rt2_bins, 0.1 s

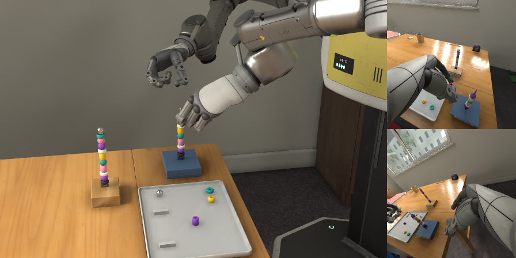R 471 -322 140, 33 78 -53, 92 -39 0, 15, tips 16 29 122, 18 73 123, 7 47 80, -11 44 71. L 565 -82 148, 14 -59 -79, -97 -24 0, 2, tips 17 -37 122, 19 -63 123, 7 -48 68, -11 -46 60. Base. Camera 1131 807 617, -50 -76 -42, -84 55 0

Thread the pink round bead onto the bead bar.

0 128 128 128 128 128 128 217 128 128 128 128 128 128 128 128 128 128 128 128 124 120 132 128 127 123 255 128 128 128 128 128 128 128 128 128 128 128 128 128 128 128
